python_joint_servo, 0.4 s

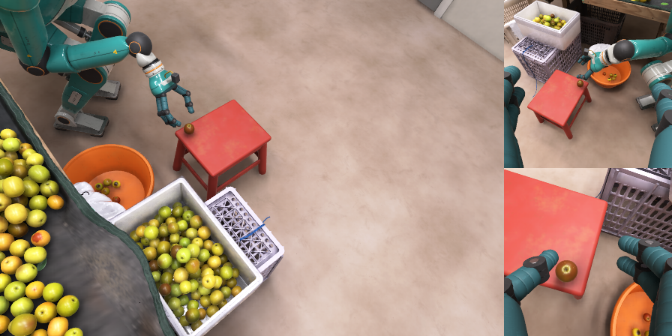R joints 27 -4 -5 126 -41 -75 120, 473 -259 375, 57 -42 -70, -46 -88 15, 60, tips 0 -39 145, 12 38 147, -12 38 147. L joints 96 53 -16 96 -64 91 -138, 539 51 739, -27 -81 -52, -94 34 -5, 126, tips 0 75 145, 12 -74 147, -12 -74 147. Torso joints 109. Camera 625 -918 1241, 8 50 -86, 99 7 14
right.servo_j([0.475, -0.066, -0.094, 2.207, -0.709, -1.311, 2.101])
right.gripper.move(0.060)
right.move_thumb(0.000, -0.039, 0.145)
right.move_index(0.012, 0.038, 0.147)
right.move_middle(-0.012, 0.038, 0.147)
left.servo_j([1.683, 0.921, -0.277, 1.679, -1.111, 1.591, -2.404])
left.gripper.move(0.126)
left.move_thumb(0.000, 0.075, 0.145)
left.move_index(0.012, -0.074, 0.147)
left.move_middle(-0.012, -0.074, 0.147)
torso.move(0.109)

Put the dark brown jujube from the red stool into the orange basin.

right.servo_j([0.408, -0.022, -0.209, 2.086, -0.787, -1.156, 2.248])
left.servo_j([1.680, 0.921, -0.277, 1.679, -1.112, 1.590, -2.406])
